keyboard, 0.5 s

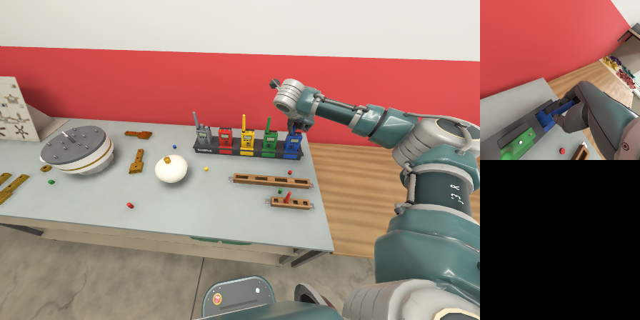R 216 425 514, -6 99 15, 91 0 41, 0, tips 12 36 123, 17 57 125, 6 45 63, -10 43 56, -22 42 51. Base. Head -9 50. Camera 1379, 0 77 64, 100 0 0

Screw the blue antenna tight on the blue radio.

> a1 e20 thumb 1 0 1
